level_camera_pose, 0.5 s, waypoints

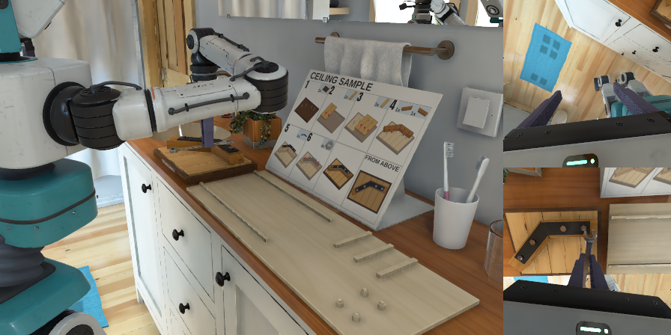R -121 344 1090, 0 100 0, 34 0 -94, 13. L -649 216 1183, 1 100 0, 90 -1 -43, 128. Base. Camera 439, 0 36 93, 100 1 0
R470586522500600500534500406013 L338554546501600500590499457128 B500500500

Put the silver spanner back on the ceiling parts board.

R495586483500600500538500407000
